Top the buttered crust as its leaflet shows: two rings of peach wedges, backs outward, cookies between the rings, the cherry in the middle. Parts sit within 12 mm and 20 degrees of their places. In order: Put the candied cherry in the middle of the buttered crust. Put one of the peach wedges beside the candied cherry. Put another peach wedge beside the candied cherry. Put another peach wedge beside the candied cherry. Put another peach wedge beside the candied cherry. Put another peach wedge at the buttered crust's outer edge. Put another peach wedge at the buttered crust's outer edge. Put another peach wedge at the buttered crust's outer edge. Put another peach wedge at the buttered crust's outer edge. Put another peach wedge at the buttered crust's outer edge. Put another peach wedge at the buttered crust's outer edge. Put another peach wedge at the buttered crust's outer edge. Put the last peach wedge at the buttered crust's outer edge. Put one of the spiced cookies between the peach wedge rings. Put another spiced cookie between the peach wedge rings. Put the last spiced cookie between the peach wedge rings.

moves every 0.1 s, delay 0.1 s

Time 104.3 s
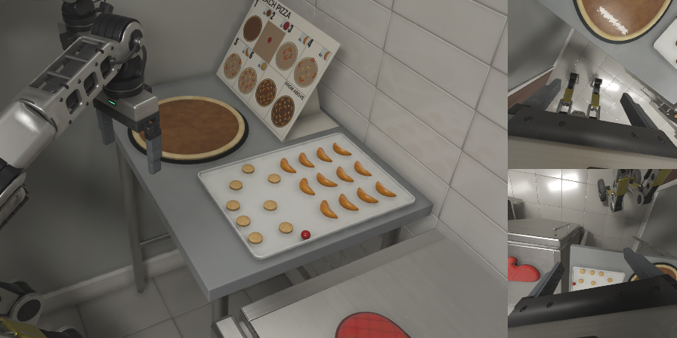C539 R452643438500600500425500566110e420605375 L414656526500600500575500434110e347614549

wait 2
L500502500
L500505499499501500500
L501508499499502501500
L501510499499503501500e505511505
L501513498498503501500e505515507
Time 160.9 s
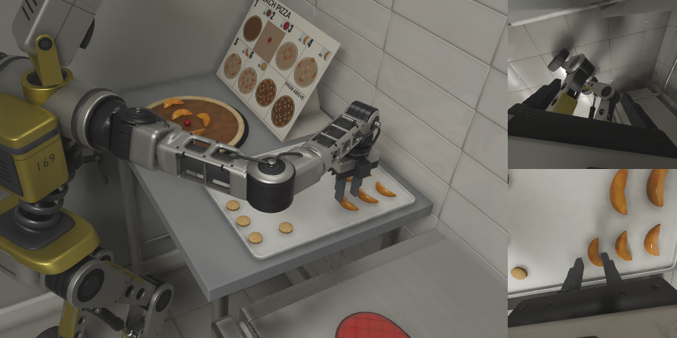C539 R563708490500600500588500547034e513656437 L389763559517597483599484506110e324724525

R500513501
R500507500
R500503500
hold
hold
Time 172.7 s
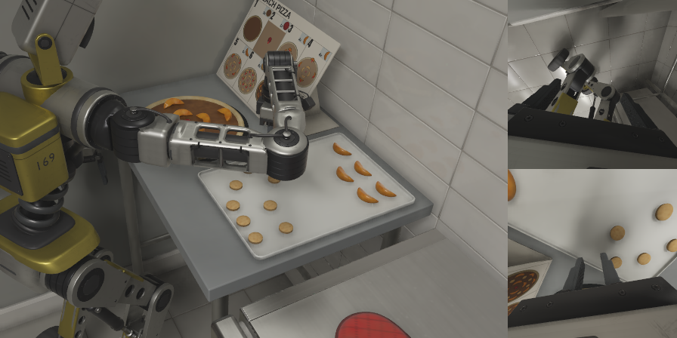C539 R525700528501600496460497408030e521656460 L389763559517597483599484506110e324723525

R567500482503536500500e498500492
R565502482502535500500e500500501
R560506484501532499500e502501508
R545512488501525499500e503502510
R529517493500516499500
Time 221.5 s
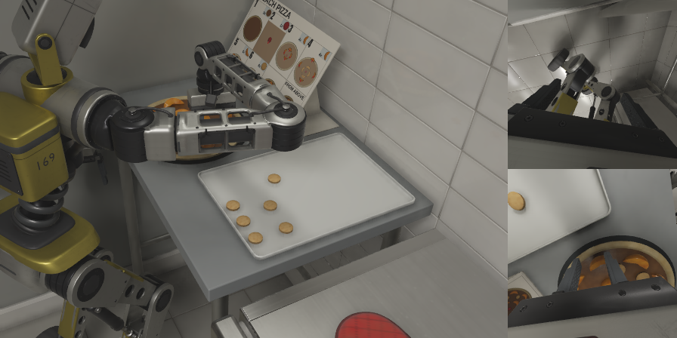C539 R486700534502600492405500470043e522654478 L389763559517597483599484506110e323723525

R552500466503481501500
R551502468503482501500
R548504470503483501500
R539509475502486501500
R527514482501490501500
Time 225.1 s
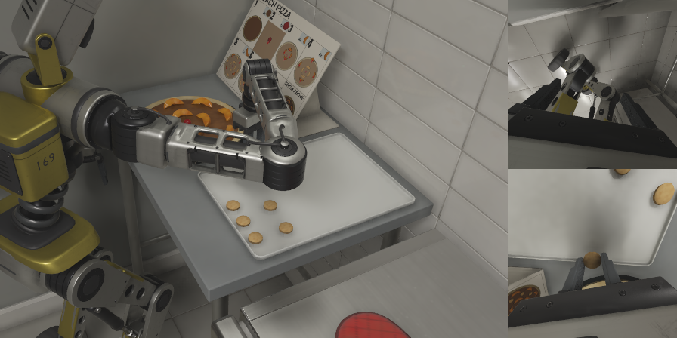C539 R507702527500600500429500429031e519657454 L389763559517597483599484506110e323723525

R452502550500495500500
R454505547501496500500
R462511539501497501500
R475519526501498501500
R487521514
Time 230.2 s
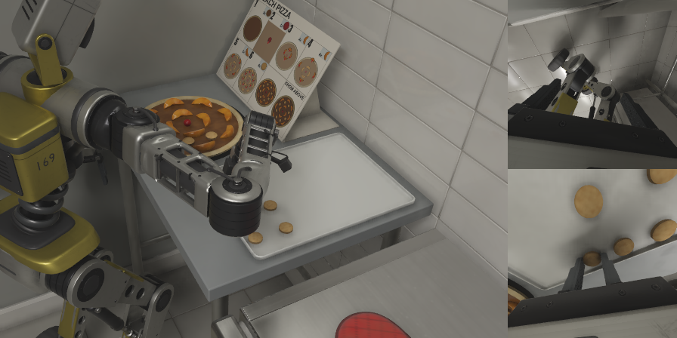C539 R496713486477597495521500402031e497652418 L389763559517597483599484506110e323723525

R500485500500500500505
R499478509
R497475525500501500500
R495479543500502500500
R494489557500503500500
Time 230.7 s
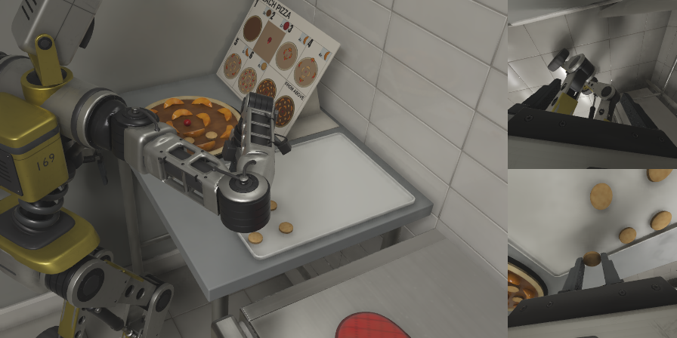C539 R496705491477597495520500402031e501653421 L389763559517597483599484506110e323723525

R493497565500503501500
R492500567500503500500
R492501567501503500500e524505570
R492501567501503500500
R493500567501504500500
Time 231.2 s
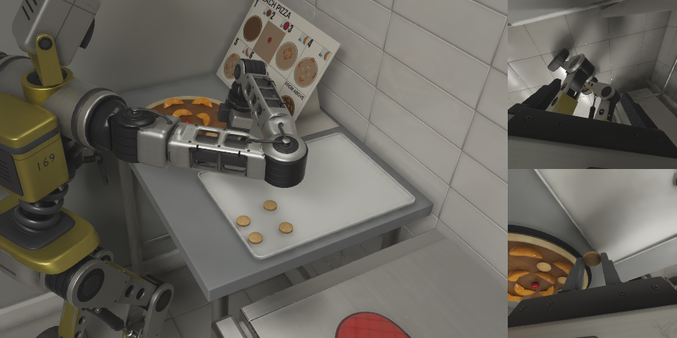C539 R491702524476597496515499401031e520657457 L389763559516597483599484506110e323724525

R493500567501503500500
R493502565501503499500
R493506562501503499500
R495512551501503499500
R498519534
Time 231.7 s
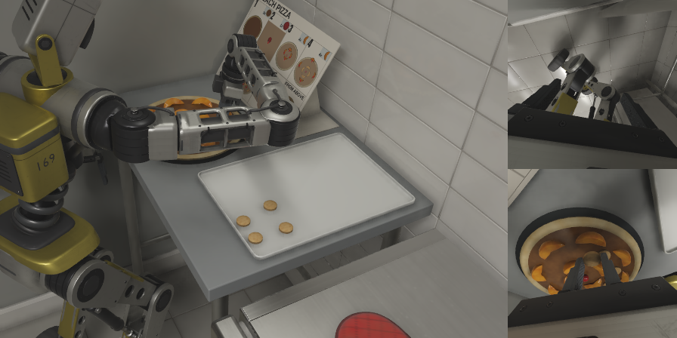C539 R486703563476597497509499400031e519659492 L389763559517597483599484506110e324724525

R500521518e495506512
R501517506e499503502
R501510501
hold
hold
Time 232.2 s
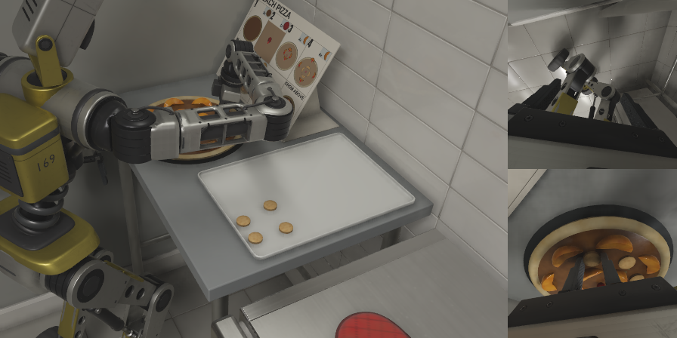C539 R486711570476597498508500400031e516662501 L389763559517597483599484506110e324724525

hold
hold
R500500500500500500512
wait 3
R500498500
R500490500
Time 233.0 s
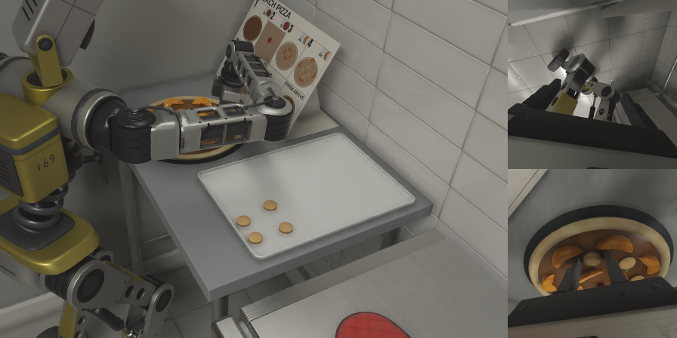C539 R486711570476597498508500400043e517662501 L389763559517597483599484506110e324724525

R501481497
R506476483500496499500
R513476466500492497500
R519484449501489496500
R523494439501487495500
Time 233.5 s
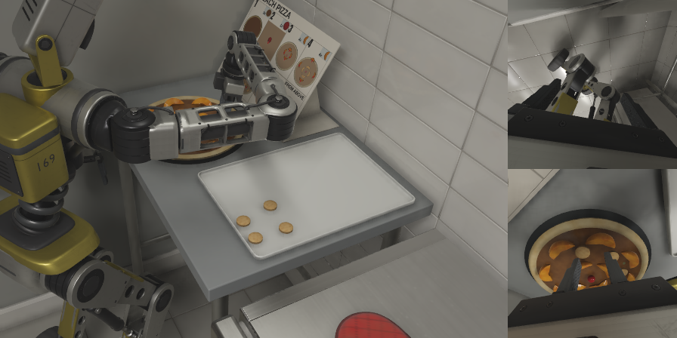C539 R489702562479598497514500401043e519658495 L389763559517597483599484506110e324724525

R525500434501485495500e506497437
R525500434501485495500e500496434
R525500434501485495500e493496432
R525501434501485495500
R525501435502485495500
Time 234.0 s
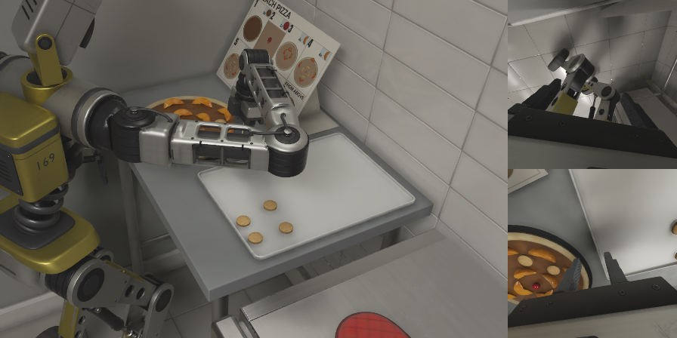C539 R502700528489599496539501408043e521656460 L389763559517597483599484506110e323723525

R524501435502485495500
R523502437502486496500
R522505442502487496500e459497444
R516512457501490497500e466499460
R510516472501493498500e476498477
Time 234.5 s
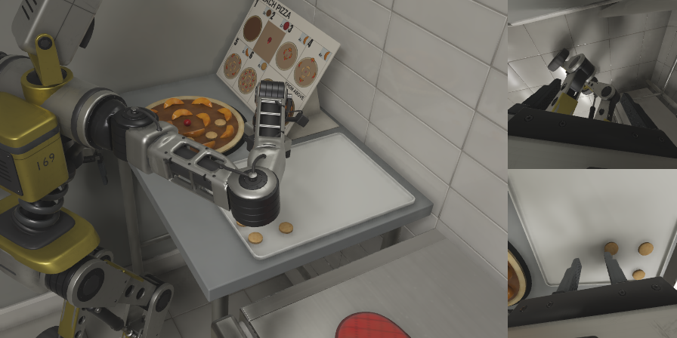C539 R515701494498600499562500422043e503654424 L389763559517597483599484506110e323723525

R505515487e488500488
R502510496e497500498
hold
R500502500
hold
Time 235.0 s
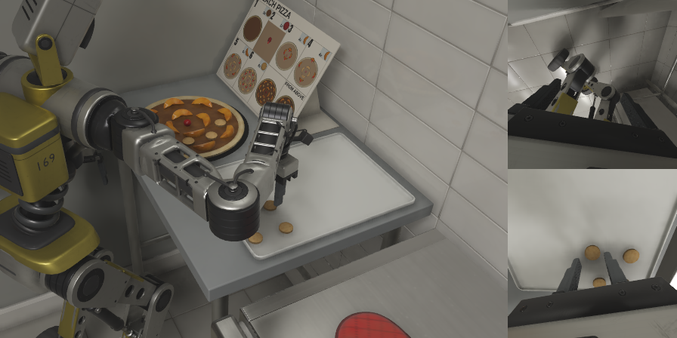C539 R518707486500600500567500426043e496654417 L389763559517597483599484506110e323724525

R500500500
R500501500
R501508501
R501516501
R501515500
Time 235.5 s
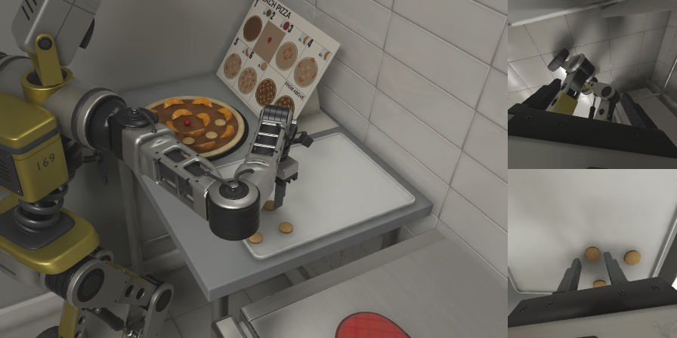C539 R518710487500600500567500426043e497653417 L389763559517597483599484506110e323724525

R501510500
R500505500
hold
hold
hold
R500500500500500500496
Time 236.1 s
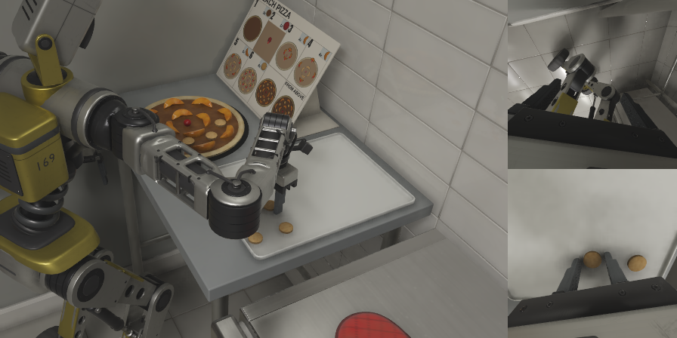C539 R518714486500600500567500426043e497653418 L389763559517597483599484506110e323724525

hold
R500500500500500500496
hold
R500500500500500500496
hold
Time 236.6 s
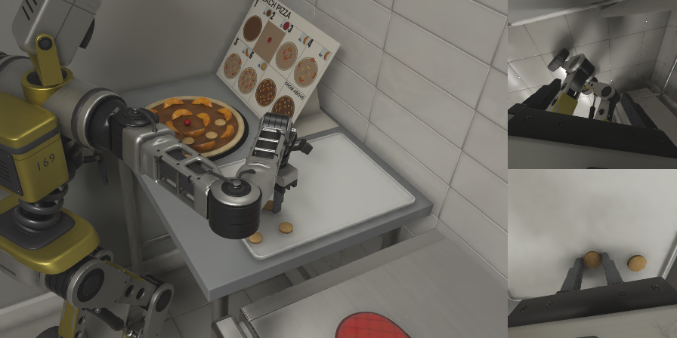C539 R518714486500600500567500426031e497653417 L389763559517597483599484506110e323724525

R500500500500500500496
hold
R500494500500500500496
R500485500500500500505
R497478508500499500500
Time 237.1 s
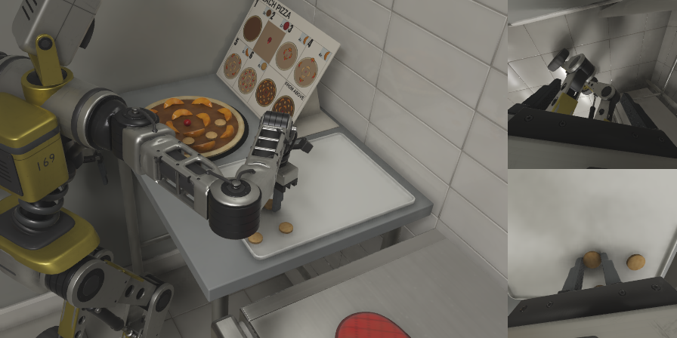C539 R518712486500600500567500426031e497653417 L389763559517597483599484506110e323724525

R492474521
R486479536499499500500
R481489549500498500500
R478497557500497501500
R476499559500498501500
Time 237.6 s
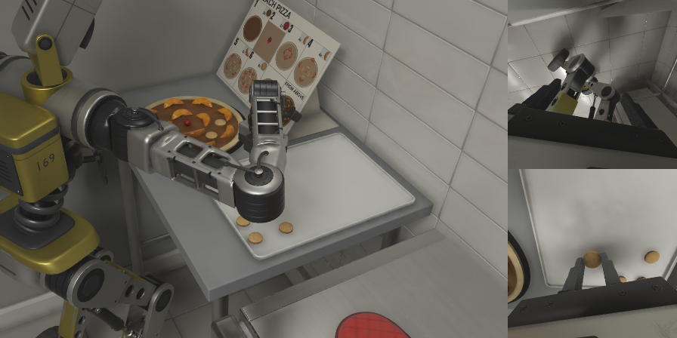C539 R511702504501600500569500428031e508654429 L389763559517597483599484506110e323724525

R476500559500498500500e528503565 Le500500499
R477500559501498500500
R477500559501498500500
R476501558501498500500
R476500559501497500500
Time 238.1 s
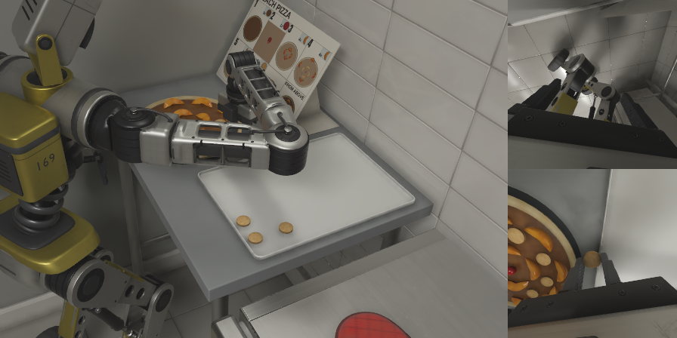C539 R498702536500600499572500430031e521656465 L389763559516597483599484506110e324724525

R477500559501497500500
R477500559501498500500
R477500558501498500500e483495559
R478502556501498500500
R480506553501498500500
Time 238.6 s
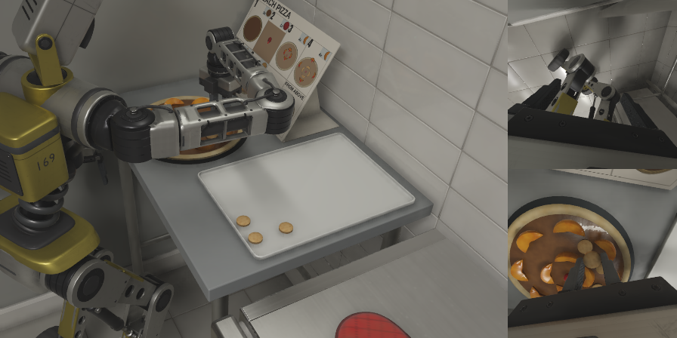C539 R485702568500600499574500433031e517657500 L389763559517597483599484506110e324723525

R484513543501498500500
R490519528
R496520514501499500500
R499516506
R500509501
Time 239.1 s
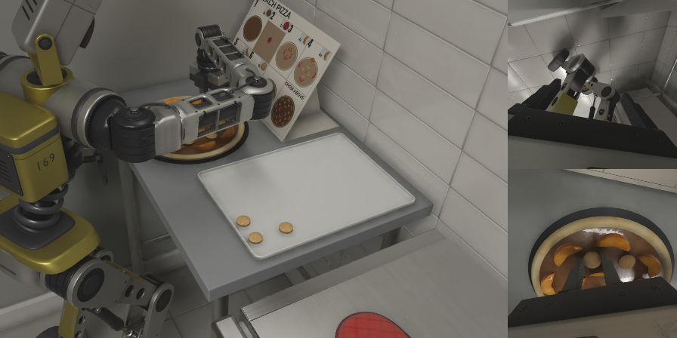C539 R479710584500600500576500435031e507659518 L389763559517597483599484506110e324723525

R501504500
hold
hold
hold
R500500499500500500512
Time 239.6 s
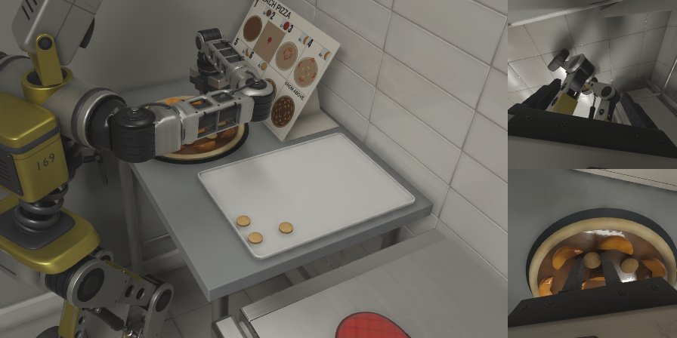C539 R479712585500600500576500435031e507661518 L389763559517597483599484506110e324723525

hold
R500500500
hold
R500495500
R500485500
R502477492499501500500
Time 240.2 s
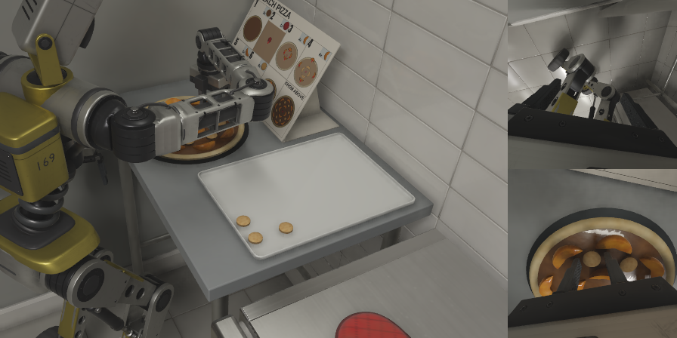C539 R479710584500600500576500435043e507660518 L389763559517597483599484506110e324723525

R504474476499502500500
R509478458499504501500
R512488444498506502500e526496453
R513497436498507502500e525498444
R513500433498506502500
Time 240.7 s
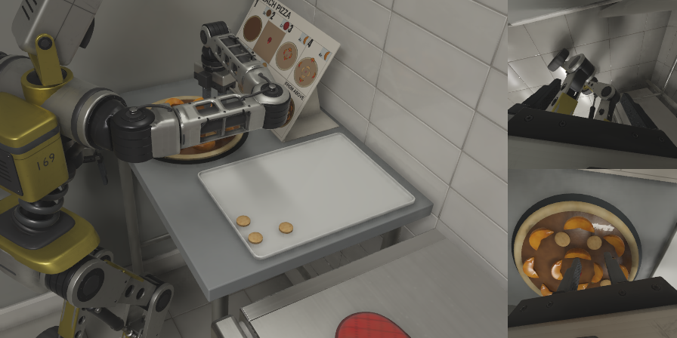C539 R483700565498600499571500430043e515656505 L389763559517597483599484506110e324723525

R513501433498506502500
R513501434497507502500
R513501433497507502500
R513500433498507502500
R513500433498506502500
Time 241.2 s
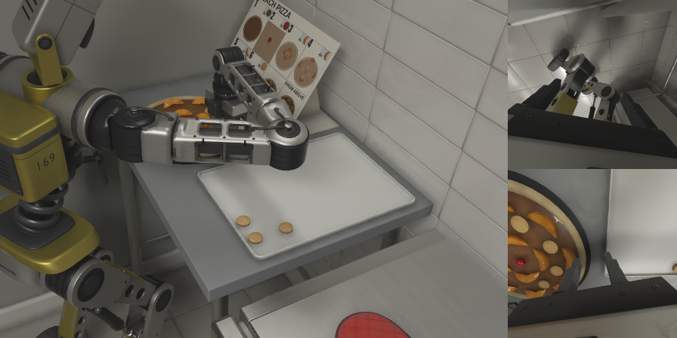C539 R490700529495600497562500422043e522657469 L389763559517597483599484506110e324723525

R513500434497506503500
R513501434497507503500
R513501434498507502500
R512501435498506502500e449497434
R512503438498506502500e445500445
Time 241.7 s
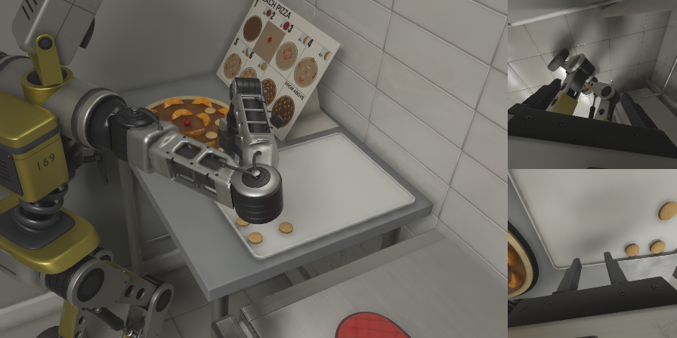C539 R498700493491599495552500414043e507654428 L389763559517597483599484506110e324723525

R510508448499505502500
R507514463499503501500
R504516479499502501500
R502512492
R501507498
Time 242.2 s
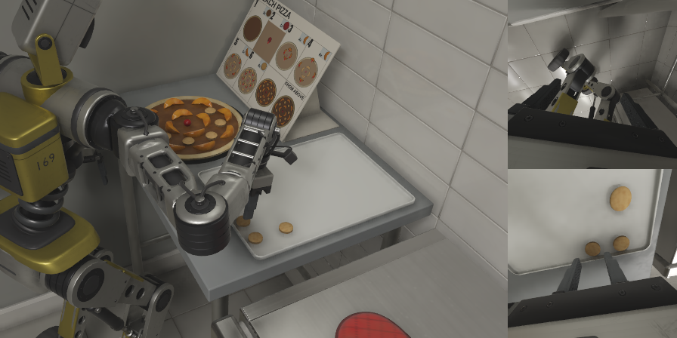C539 R501705473488599494546501411043e484653408 L389763559517597483599484506110e324723525

hold
hold
hold
R501509501
R502517501
R501516500
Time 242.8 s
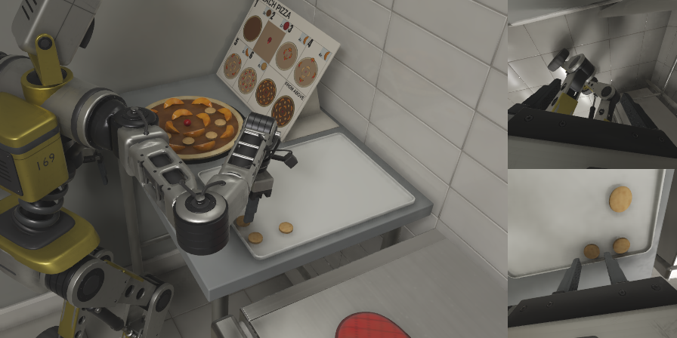C539 R502708473487599494546500411043e484653408 L389763559517597483599484506110e324723525

R500510500
R500504500
hold
hold
R500500500500500499496
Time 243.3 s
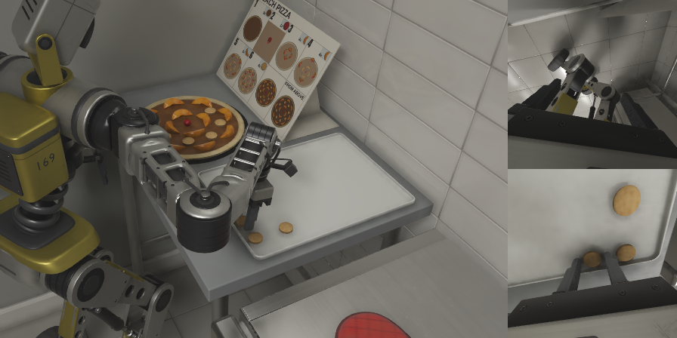C539 R502713473487599494546500411043e485652409 L389763559517597483599484506110e324723525

hold
R500500500500500500496
hold
R500500500500500500496
hold
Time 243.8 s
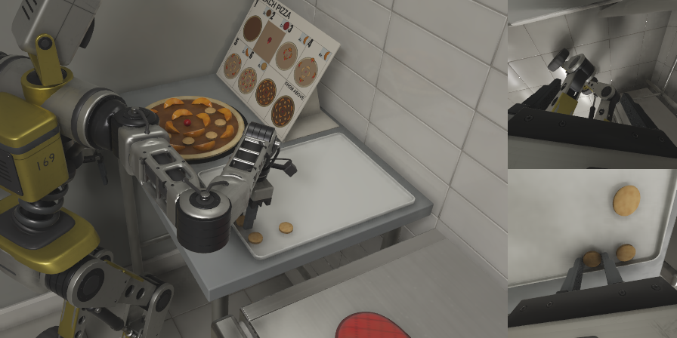C539 R502713473488599494546500411032e484652409 L389763559517597483599484506110e324723525

R500500500500500500496
hold
R500495500500500500496
R500486500500500500505e500505501
R499478508500498500500
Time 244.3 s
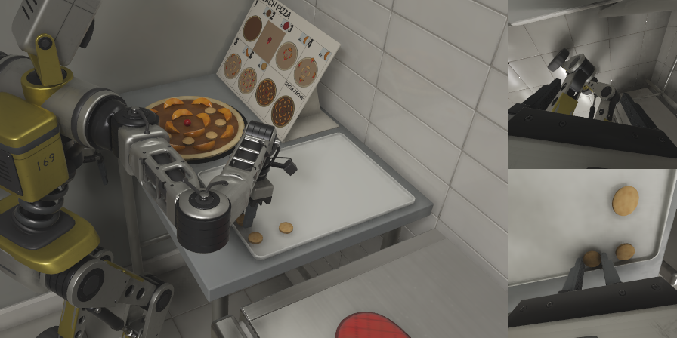C539 R502712473488599494546500411031e484652409 L389763559517597483599484506110e324723525

R497474524500494500500
R494479541499489500500
R491490555499485501500
R489498562500482501500
R487500564500482500500
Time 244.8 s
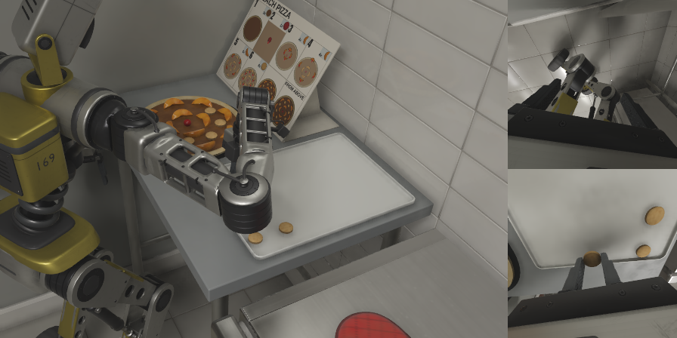C539 R499702493489599491561499421031e502654422 L389763559517597483599484506110e324723525

R485500563501483500500
R483500563501482500500
R483500563501482500500e520502577
R482501563501482500500
R480500562501482500500
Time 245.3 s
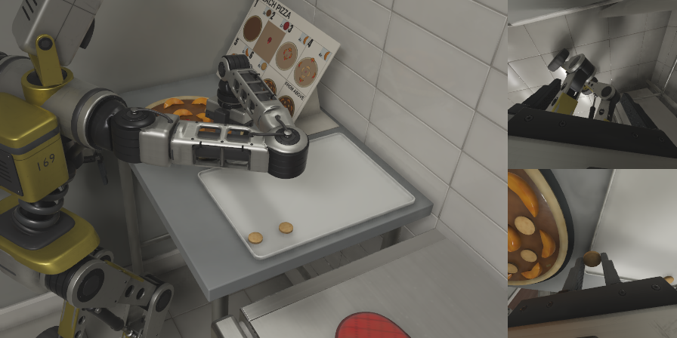C539 R490702527493599488584499446031e521657463 L389763559516597483599484506110e324724525

R478501562500482500500
R478501561501482500500
R476501561501482500500
R475500560501482500500e474495561
R474500560501482500500
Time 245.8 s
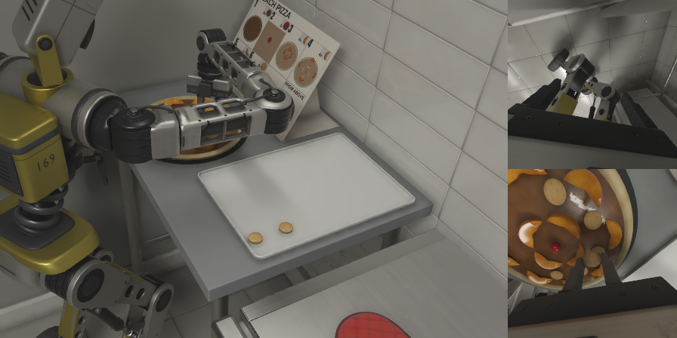C539 R477702560497599485597500477031e516658502 L389763559516597483599484506110e324724525

R474503557501483500500
R474507554501484500500
R479512544501487499500
R486518529501491499500
R494520515502495500500
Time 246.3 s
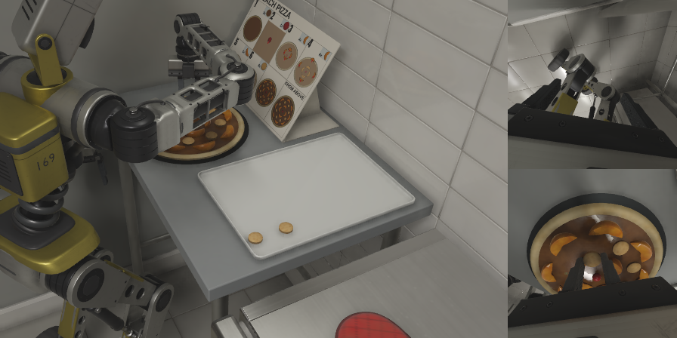C539 R465705585501599485600500504031e496657529 L389763559516597483599484506110e324724525

R500516506
R501509502
R501504500500500500500
hold
hold
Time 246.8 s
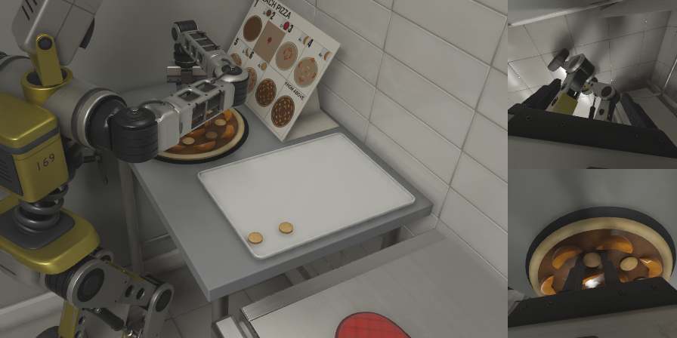C539 R463711589501599486600500508031e493660532 L389763559517597483599484506110e324724525

hold
hold
R501501500
hold
hold
R501501500500500500512
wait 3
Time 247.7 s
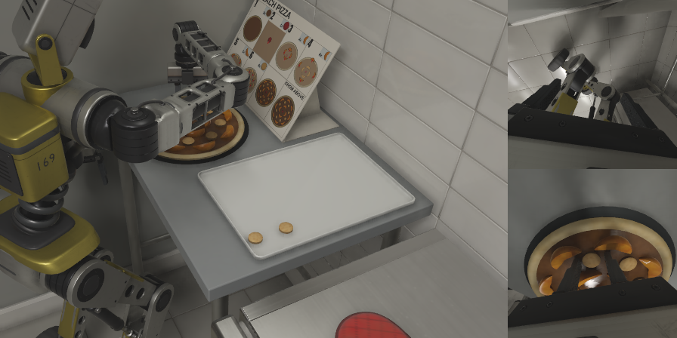C539 R463712589501599486600500508043e493660532 L389763559517597483599484506110e324724525

R500498500
R500490500
R500481497500501500500e502486500
R505476485500505500500e513486490
R511475470500510500500e526488476
R516483454500516500500e535486464
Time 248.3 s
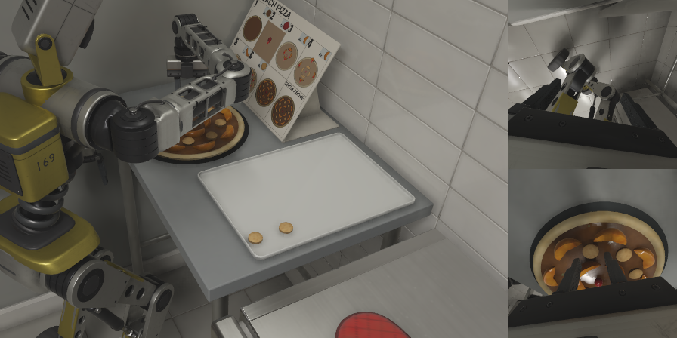C539 R463706588501599486600500507043e496656530 L389763559517597483599484506110e324724525

R519493443500520500500e539489453
R521499438499521500500
R521500438499521500500
R520501438499522501500
R521500439499522501500
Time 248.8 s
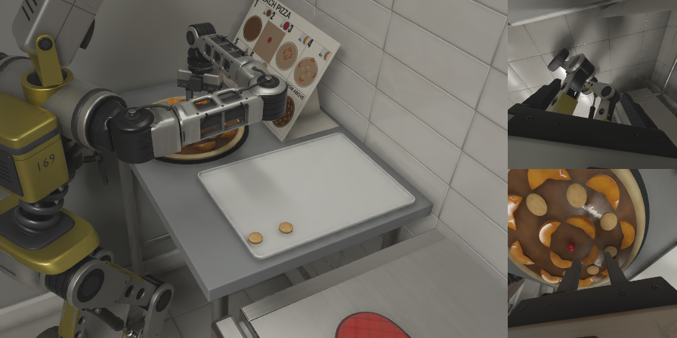C539 R474700557497599487596500470043e515653504 L389763559517597483599484506110e324724525

R521500438499521500500
R521500438499521500500e507499427
R521500439499521500500
R521500439499521500500
R521500439499522500500
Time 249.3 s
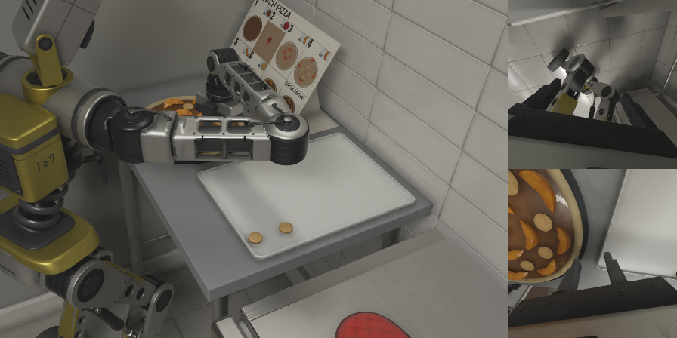C539 R484700528492599490579500438043e521654465 L389763559517597483599484506110e324724525

R521500438499521500500
R521500438500519500500
R521500438500516500500
R522501438499510500500
R522501439
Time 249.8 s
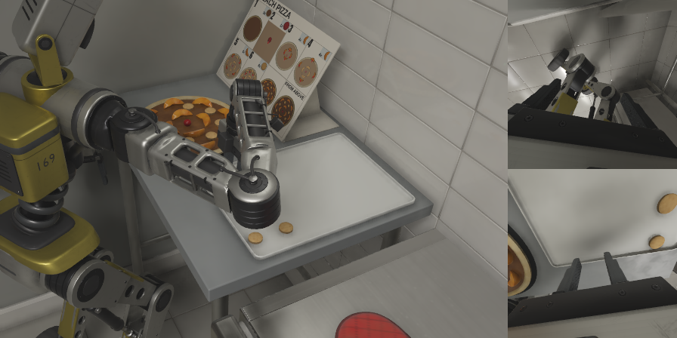C539 R497700491488599494548501412043e503656423 L389763559517597483599484506110e324724525

R521502441e445489463
R519505446e450486471
R515511459
R510516473
R505514487
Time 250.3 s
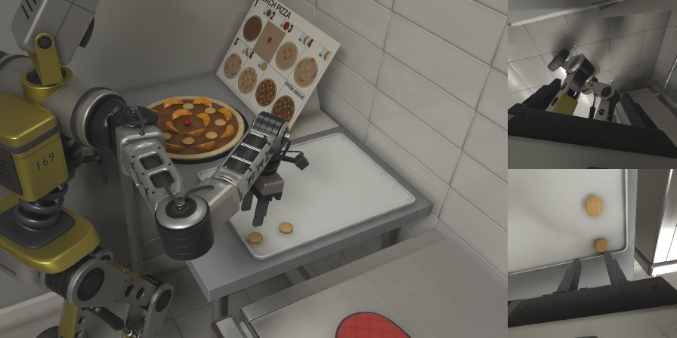C539 R507703463488599494545500411043e476652404 L389763559517597483599484506110e324723525

R501509496
hold
R500502500
hold
hold
